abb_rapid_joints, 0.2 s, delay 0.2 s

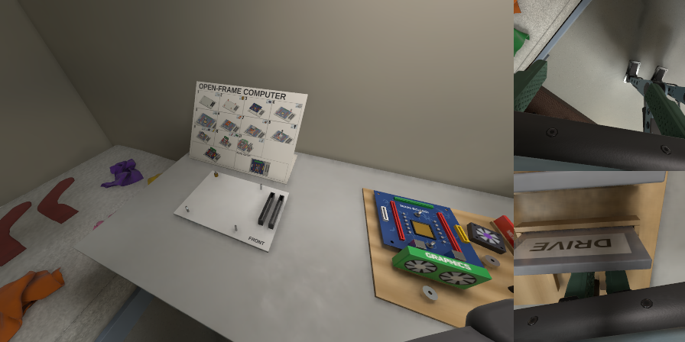R joints 116 94 -93 45 97 -84 -119, 254 -839 22, 0 0 -100, 93 -36 0, 13. L joints 128 94 -86 124 -85 98 -150, 358 460 102, -1 0 -100, 0 -100 0, 110. Torso joints 330. Base. Camera 222 -14 438, 74 -13 -66, -17 -99 0
T_ROB_R: MoveAbsJ [116.5,94.4,-93.4,44.7,96.9,-84.1,-119.2], vmax, fine, tool0;
T_ROB_R: g_MoveTo 12.6;
T_ROB_L: MoveAbsJ [128.1,94.4,-86.3,123.9,-84.6,98.4,-150.1], vmax, fine, tool0;
T_ROB_L: g_MoveTo 110.0;
Set_torso [329.6];
Set_base [0.0,0.0,0.0];

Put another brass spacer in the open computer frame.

T_ROB_R: MoveAbsJ [118.2,94.9,-88.1,45.2,91.8,-88.9,-118.8], vmax, fine, tool0;
T_ROB_R: g_MoveTo 9.7;
Set_base [0.1,0.2,0.0];
